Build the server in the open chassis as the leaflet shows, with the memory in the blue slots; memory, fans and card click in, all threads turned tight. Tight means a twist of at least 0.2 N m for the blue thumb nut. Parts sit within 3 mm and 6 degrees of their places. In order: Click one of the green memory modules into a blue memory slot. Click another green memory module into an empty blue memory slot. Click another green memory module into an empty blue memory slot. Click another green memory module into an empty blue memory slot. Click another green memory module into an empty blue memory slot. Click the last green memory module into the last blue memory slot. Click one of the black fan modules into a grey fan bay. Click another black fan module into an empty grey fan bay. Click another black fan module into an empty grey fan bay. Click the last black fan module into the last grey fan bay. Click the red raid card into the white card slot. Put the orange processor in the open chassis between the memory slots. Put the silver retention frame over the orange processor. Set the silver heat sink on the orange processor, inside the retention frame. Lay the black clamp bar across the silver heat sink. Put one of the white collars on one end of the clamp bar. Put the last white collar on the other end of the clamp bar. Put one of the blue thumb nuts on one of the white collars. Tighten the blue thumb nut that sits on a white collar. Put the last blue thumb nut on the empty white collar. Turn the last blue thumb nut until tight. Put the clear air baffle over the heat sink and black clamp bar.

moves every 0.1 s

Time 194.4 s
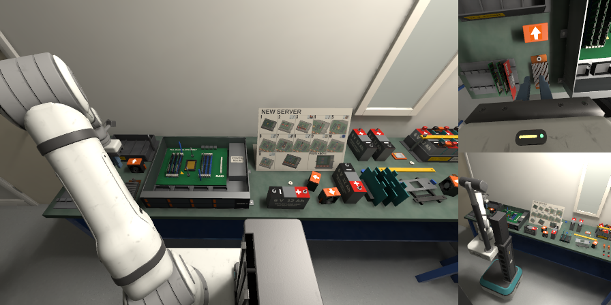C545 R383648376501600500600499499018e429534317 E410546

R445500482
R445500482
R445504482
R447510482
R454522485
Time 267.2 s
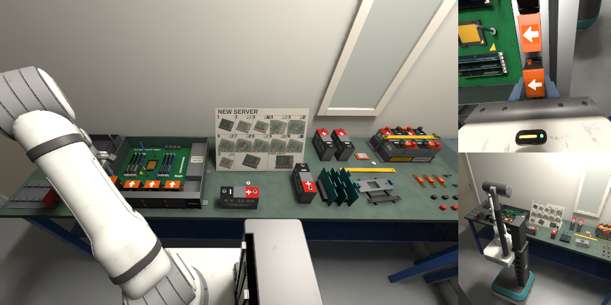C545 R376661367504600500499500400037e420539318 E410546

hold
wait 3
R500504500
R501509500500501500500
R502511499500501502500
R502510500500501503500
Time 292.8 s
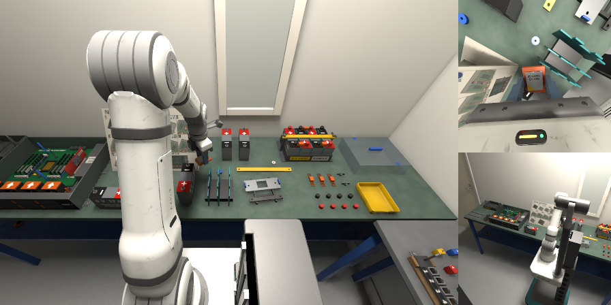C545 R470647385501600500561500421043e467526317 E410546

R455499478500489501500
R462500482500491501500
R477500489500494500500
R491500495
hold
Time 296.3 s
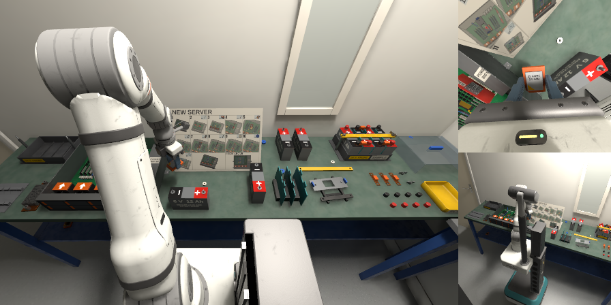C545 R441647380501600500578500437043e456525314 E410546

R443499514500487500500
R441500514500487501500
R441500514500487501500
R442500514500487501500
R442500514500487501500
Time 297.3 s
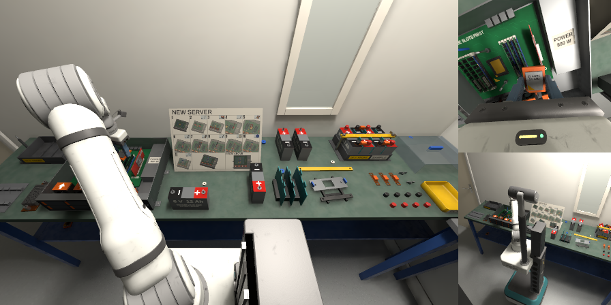C545 R382647395500600500598500479043e427541327 E410546

R442501514500488501500
R443505514500488500500
R447516513500488500500
R455530511500489501500
R469544508500493501500
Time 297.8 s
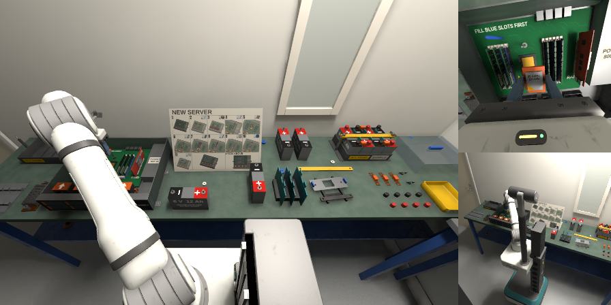C545 R356656401500600500600500499043e411561334 E410546

R483550504501496501500
R494547501
R499537500
R501520500500500500500
R501507500
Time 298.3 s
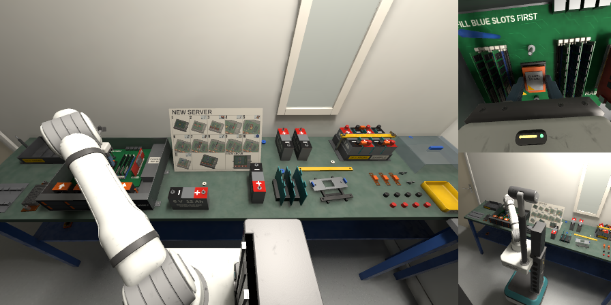C545 R353674402500600500600500501043e406573338 E410546

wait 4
R500499500
hold
hold
hold
R500503500
R499507500
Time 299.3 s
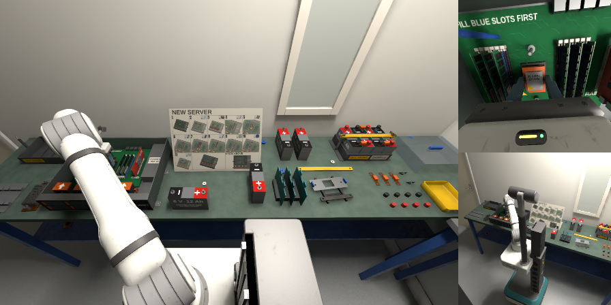C545 R353674402500600500600500501043e406574338 E410546

R499508500
R500506500
R501503500
hold
hold
R500501500500500500510
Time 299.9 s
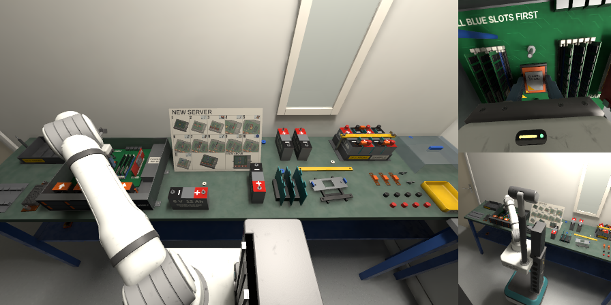C545 R353677402500600500600500501043e405575339 E410546

R500501500500500500509
hold
R500500500
hold
hold
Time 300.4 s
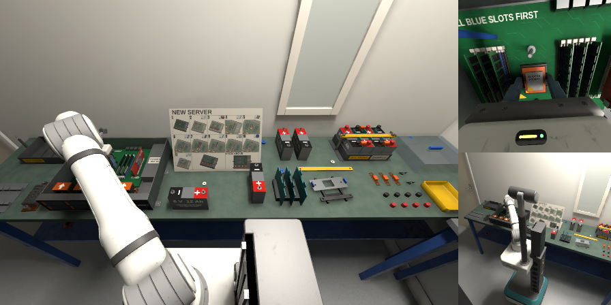C545 R353677402500600500600500501052e405575339 E410546

hold
R500486500
R500471500
R502455500
R506449499500501500500
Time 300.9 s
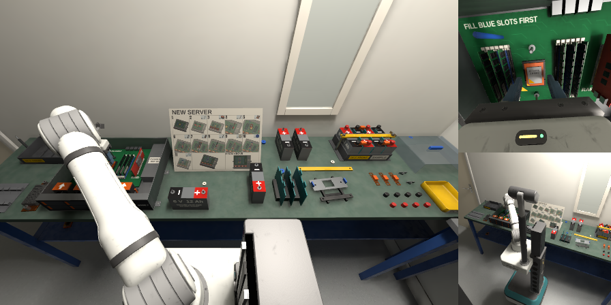C545 R353667402500600501600500501052e407570337 E410546

R517449498500504500500
R530456497500506500500
R543469495499508500500
R551482494499510500522
R555493493500511499500
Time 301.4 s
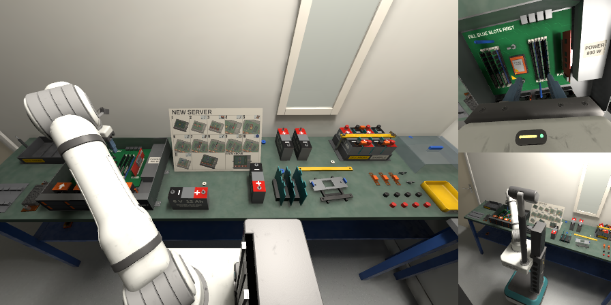C545 R369648400499600500599501489055e419551332 E410546

R556498493500511499500
R556499493500511500500
R557500494500511500500
R557499493500511500500
R556500493499511499500
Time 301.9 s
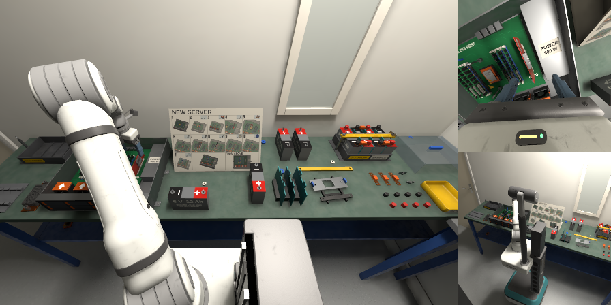C545 R398648396499600501595501470074e434539327 E410546

R556500493499511499500
R556500494500511499500
R556499493500511500500
R556499493500511500500
R557500493500510500500
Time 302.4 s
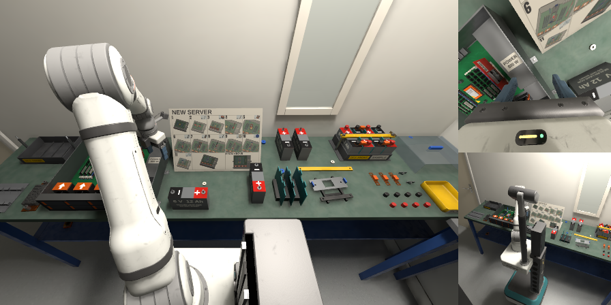C545 R426648393499600500588501452074e448531323 E410546

R556500494500510499500
R556499493500511499500
R555499494500511499500
R551500494500510500500
R543500495500508500500
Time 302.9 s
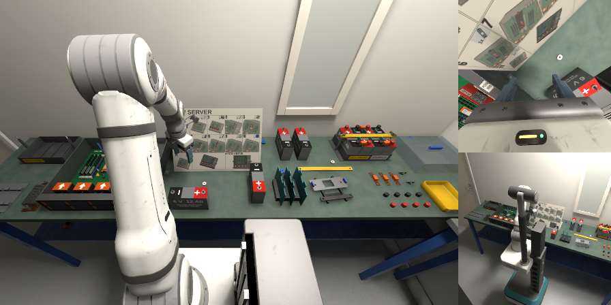C545 R454648389499600500578501437074e460528320 E410546

R525500497500505499500
R509500499
R500500500
R500500500500500500500
hold
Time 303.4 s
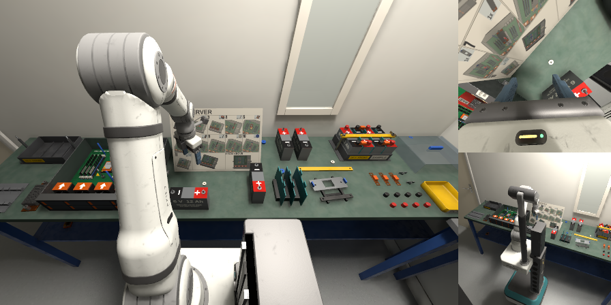C545 R461648388500600500575500434074e463527319 E410546

hold
hold
B495500500
B485500501
B474500501
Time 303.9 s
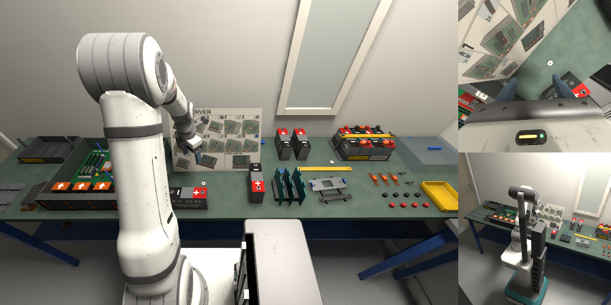C545 R461648388500600500575500434074e464527319 E410546

B465500502
B458500503
B454500504
B451500505
B452499505
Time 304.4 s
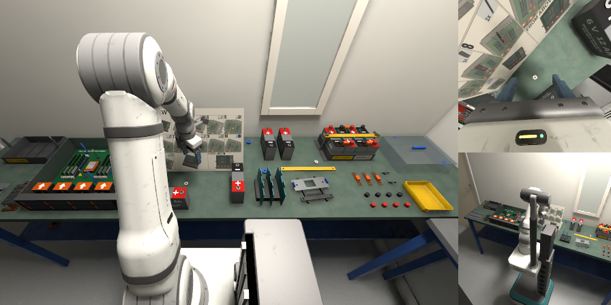C545 R461648388500600500575500434074e463527319 E410546

B455499505
B462499504
R498500500 B470499502
B481499500
hold
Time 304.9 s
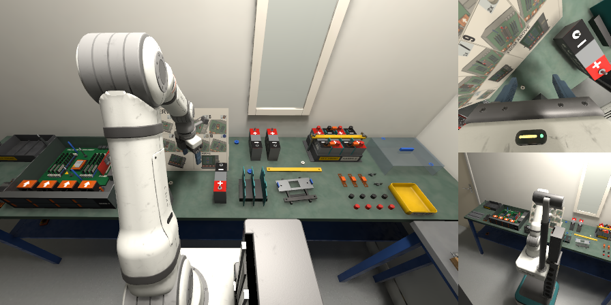C545 R460648388500600500575501434074e462527319 E410546

hold
hold
hold
hold
hold
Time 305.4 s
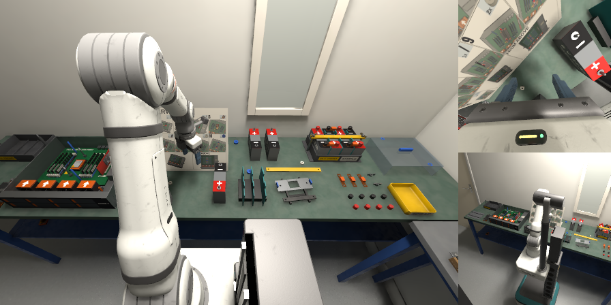C545 R461648388500600500575500434074e463527319 E410546

hold
hold
R515500498500503500500 B500500500
R530500496500506500500
R546500495500509500500
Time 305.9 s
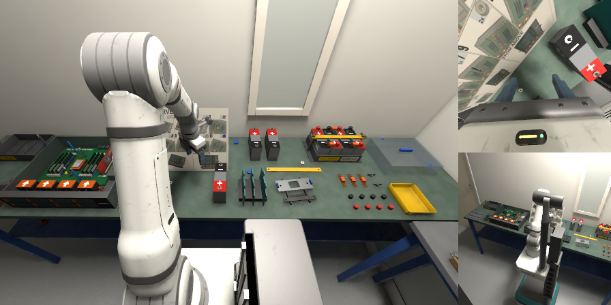C545 R467648388500600500572500431074e466527319 E410546

R553500494500510500500
R557500493500511500500
R558499493500511500500
R558499493500511500500
R558500493499512499500
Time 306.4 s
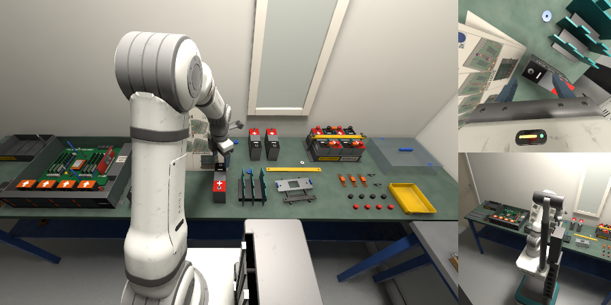C545 R494647384499600501558501418074e478527317 E410546

R558501493499512499500
R558500494500511499500
R558500493500511500500
R558500493500511499500
R558500493500511499500
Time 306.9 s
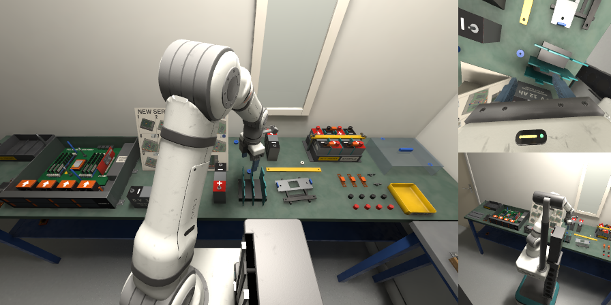C545 R524648381499600500540500408074e491530317 E410546

R558500493500511499500
R558500494500512500500
R558501494500512500500
R557506494500511499500
R554513493500510499500
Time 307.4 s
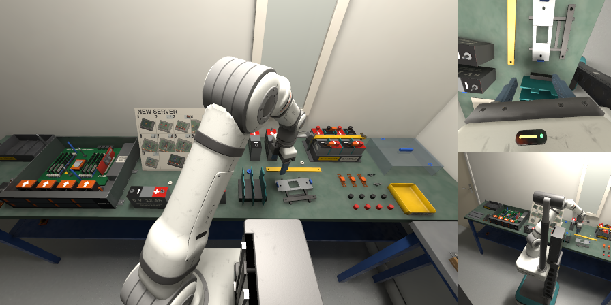C545 R554648377500600500521500402074e506536318 E410546

R545526494500509499500
R534537496500507500500
R520540498
R509534499500502499500
R502519500
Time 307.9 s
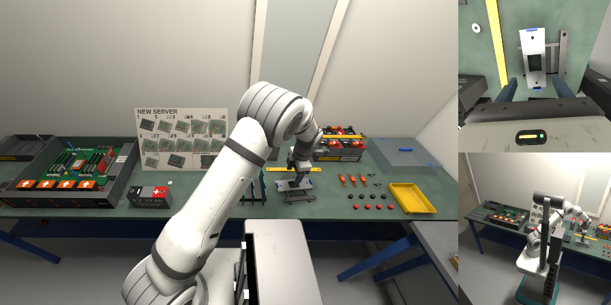C545 R569665375500600500511500401074e518548323 E410546

R499507500
hold
hold
hold
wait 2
R507507500
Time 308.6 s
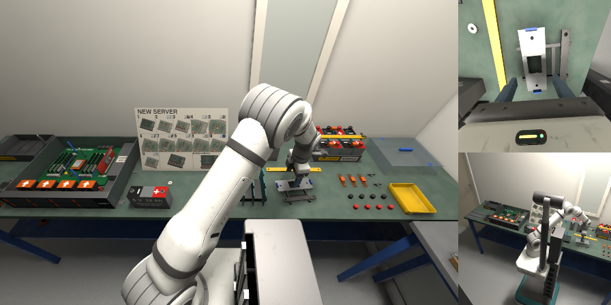C545 R569666375500600500511500401074e519549324 E410546

R514516500500499500500
R514523500
R508525500
R502523500500500500500
R501519501
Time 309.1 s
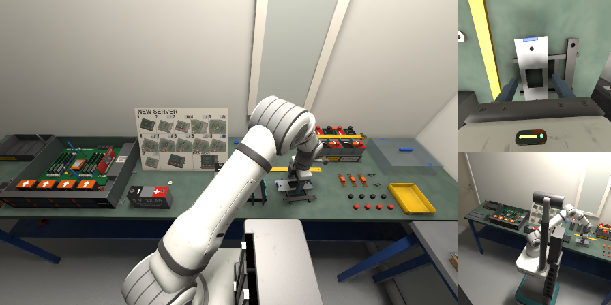C545 R574678375500600500511500401074e524557326 E410546

R501511500
R500504500
hold
hold
R500500500500500500477
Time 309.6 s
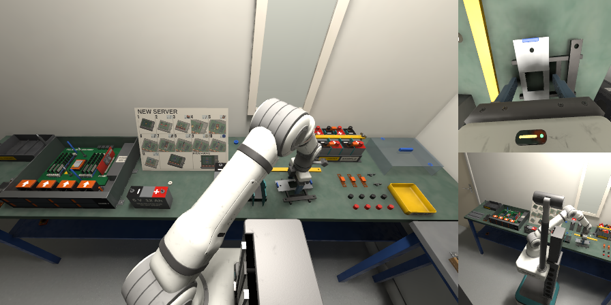C545 R574680375500600500511500401074e525559327 E410546

hold
hold
hold
hold
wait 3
R499485500
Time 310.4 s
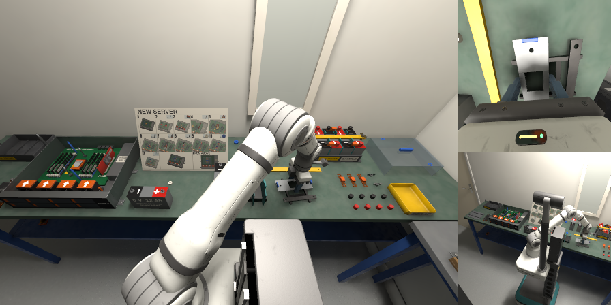C545 R574680375500600500511500401058e525559327 E410546

R499469500
R499452501
R496445500500499500500
R486444500500497500500
R474450499500494500500
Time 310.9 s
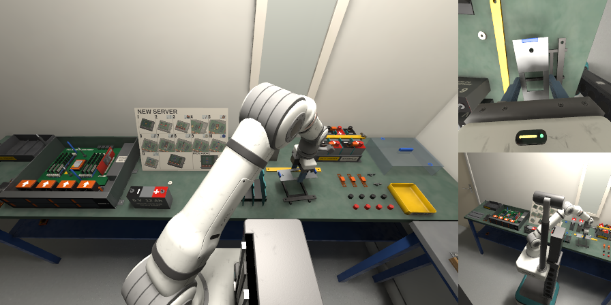C545 R572658375500600500513500401058e517546321 E410546

R459465498500492500500
R449478498499490500500
R443490497499488501500
R441496498500487501500
R441500497500487501500
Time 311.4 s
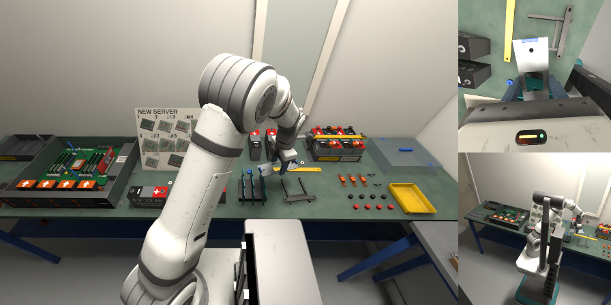C545 R547648374500600500531500405058e502533316 E410546

R441499497500488500500
R441499497500488500500
R441499497500488500500
R441499498500487501500
R442499498500487501500
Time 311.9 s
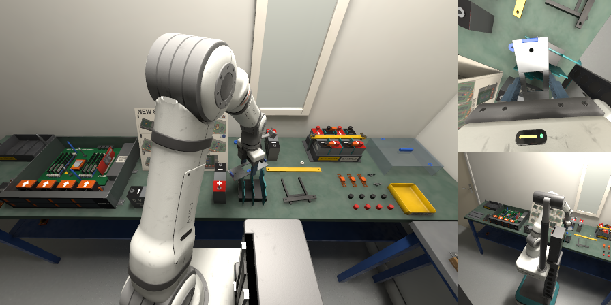C545 R517648373501600500551500414058e486526312 E410546

R441499497500488501500
R441499497500488500500
R441499498500488500500
R442499498500488501500
R447499498500489501500
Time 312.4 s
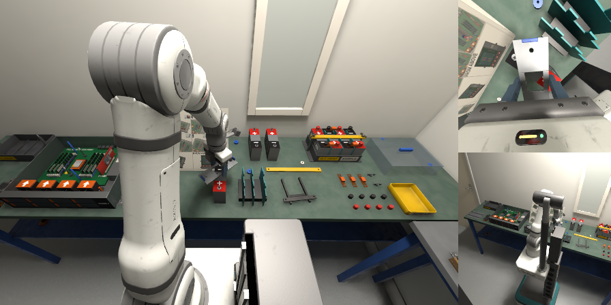C545 R487648372501600500568500427058e474522309 E410546

R455500498500490501500
R473500499
R490499500
hold
R501499501500500500500
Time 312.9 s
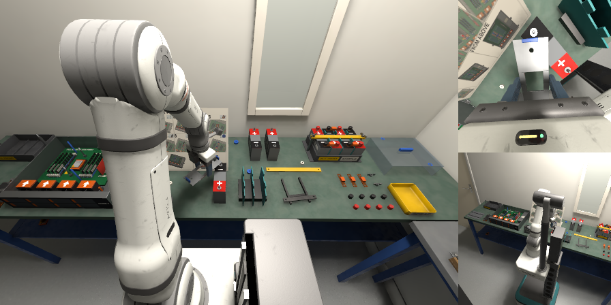C545 R475647371500600500575500433058e469521308 E410546

hold
B505500500
B513500499
B522500499
B531500498
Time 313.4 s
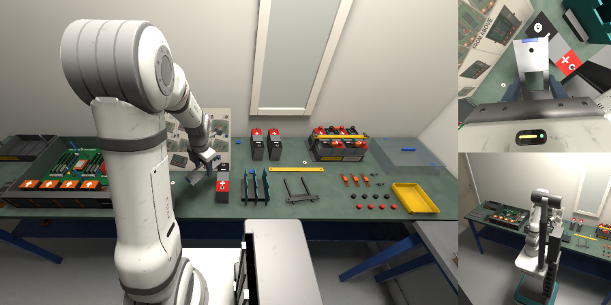C545 R475648372500600500575500433058e469521308 E410546

B539500497
B546500497
B552500496
B556500495
B558499494
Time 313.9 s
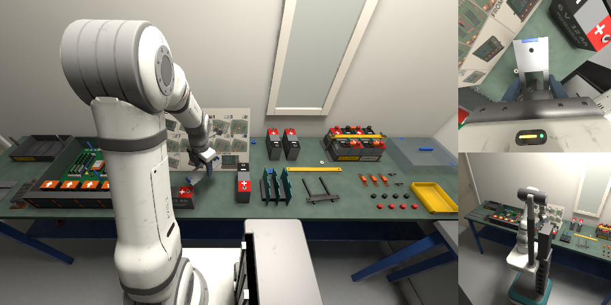C545 R475648372500600500575500433058e468521308 E410546

B558500495
B556500495
B553500496
B548500495
B542500496
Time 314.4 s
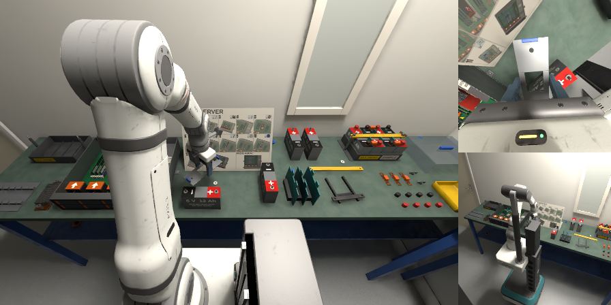C545 R475648372500600500575500433058e469522308 E410546

B534499496
B525499497
B515499498
hold
hold
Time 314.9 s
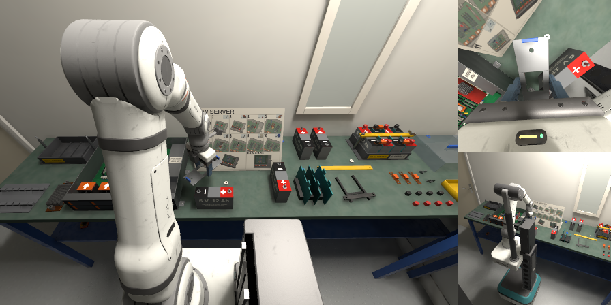C545 R475648372500600500575500433058e469521308 E410546

hold
hold
R485499504500497500500 B500500500
R470499509500494500500
R455500514500490500500
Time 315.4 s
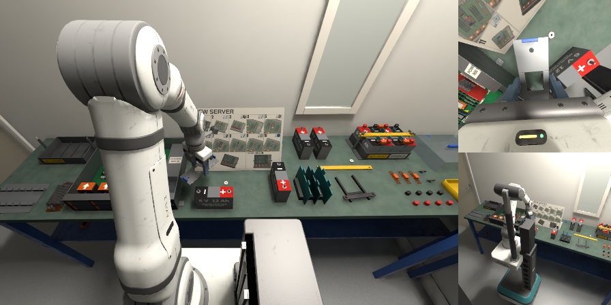C545 R469647373500600500577500436058e466522309 E410546

R448500517500489500500
R445499518500488500500
R443499518500488501500
R443499517500487501500
R443500518501487501500
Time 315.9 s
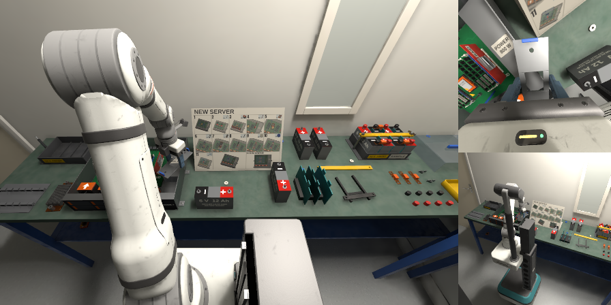C545 R442648382500600500589500454058e455526316 E410546

R443499518501488500500
R443500518500488500500
R443499518500488501500
R443500518500488501500
R444499518500488501500
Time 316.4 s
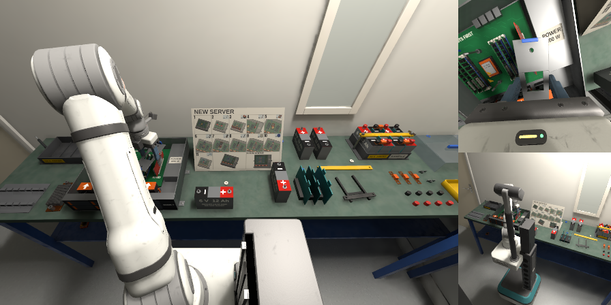C545 R413648391500600500596500474058e442533323 E410546

R444500517500487500500
R444500518501487501500
R444502517501488501500
R449512516500489501500
R456523514500491500500
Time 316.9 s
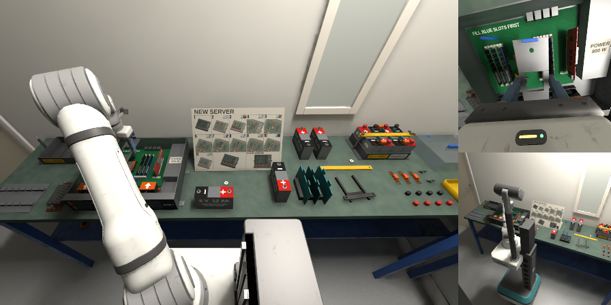C545 R385649400500600500600500495058e427545331 E410546

R472531509500494500500
R486530504
R498519501
hold
R501499500
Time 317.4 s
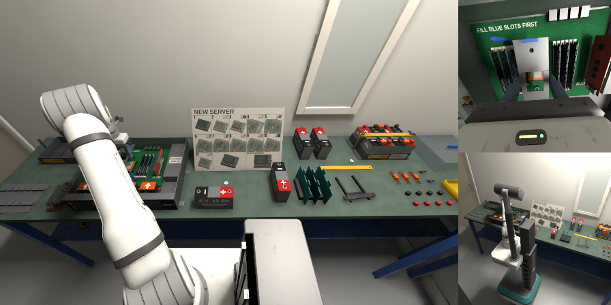C545 R377661403500600500600500500058e421555336 E410546

hold
hold
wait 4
R501502499500499500500
R501504498
R501508498500499500500
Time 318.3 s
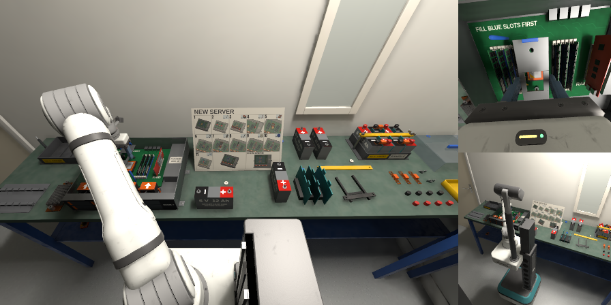C545 R378662402500600500600500501058e421555336 E410546

R500511499
R501516499
R501520499
R500523500
R500524500
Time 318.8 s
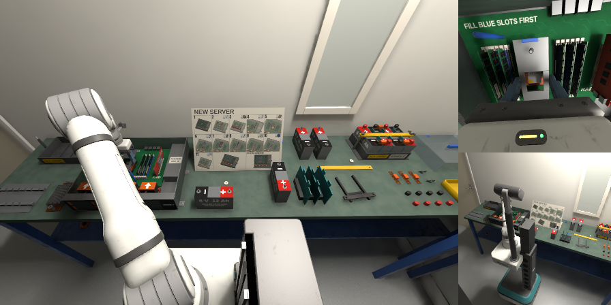C545 R378670402500600500600500502058e419559338 E410546

R500520500
R501513499
R500506499
hold
hold
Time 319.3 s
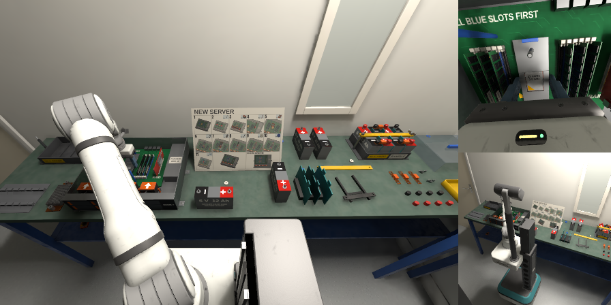C545 R378677402500600500600500502058e418562340 E410546

hold
R500500500500500500510
hold
hold
hold
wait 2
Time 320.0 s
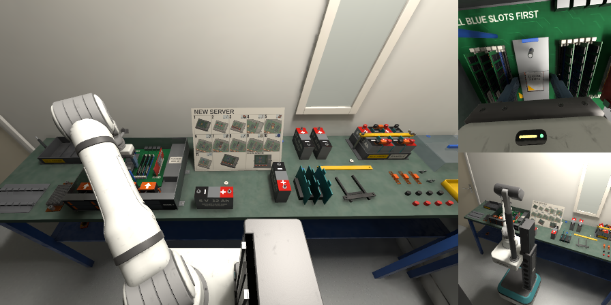C545 R378677402500600500600500502068e418562340 E410546

R500485500
R500469500
R498452499
R495448496
R483449489
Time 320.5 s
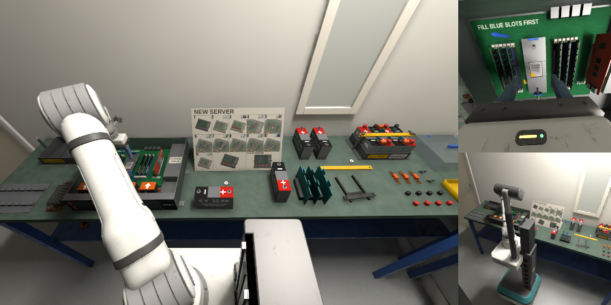C545 R376658401500600500600500502068e420554335 E410546

R472457481
R461472474500499500500
R456486469500499500505
R453495467
R451498466500499500500
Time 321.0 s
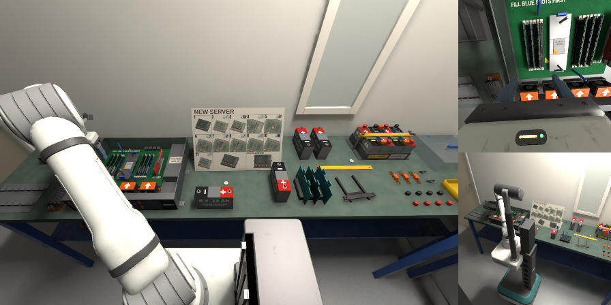C545 R355647387500600501600500502073e413550326 E410546

R451500466
R452501466
R452500467499499500500
R452501467
R453507468500499500500
